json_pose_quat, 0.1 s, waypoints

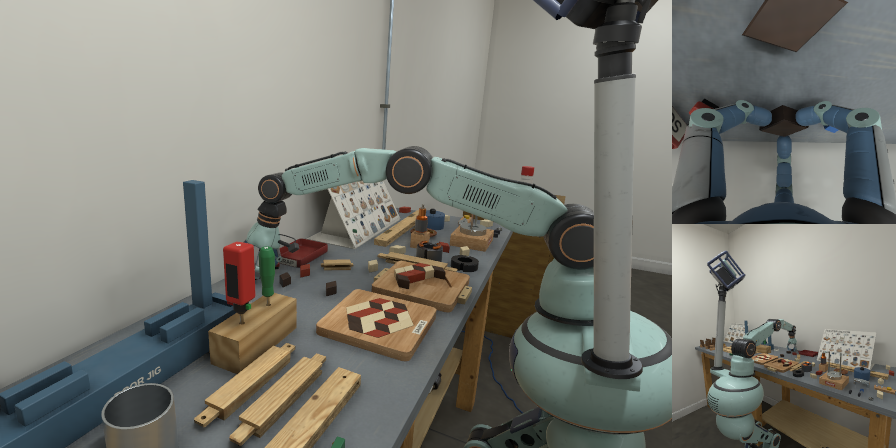R 713 136 14, 23 9 -97, 37 91 18, 31, tips 0 -24 132, 20 11 133, -20 12 133. Base. Camera 21 1004 487, 44 -85 -29, -89 -46 2
{"arm": {"position": [0.713, 0.136, 0.014], "rotation": [0.105, 0.200, 0.972, 0.069], "gripper": 0.031, "thumb": [0.000, -0.024, 0.132], "index": [0.020, 0.011, 0.133], "middle": [-0.020, 0.012, 0.133]}, "base": [0.000, 0.000, 0.000]}

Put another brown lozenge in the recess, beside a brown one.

{"arm": {"rotation": [0.105, 0.204, 0.971, 0.064], "gripper": 0.026, "thumb": [0.000, -0.025, 0.132], "index": [0.015, 0.009, 0.133], "middle": [-0.018, 0.011, 0.133]}}
